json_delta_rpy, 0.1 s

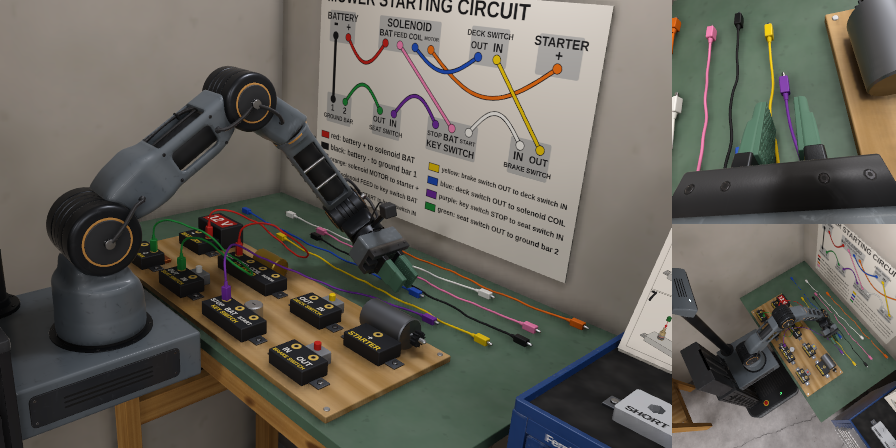R 560 -186 910, 2 -87 -49, -100 -2 0, 22. Base. Camera -314 -972 1448, 62 70 -35, 76 -65 4

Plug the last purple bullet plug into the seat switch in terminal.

{"arm": {"position": {"x": 0.5, "y": -4.1, "z": -2.0}}}
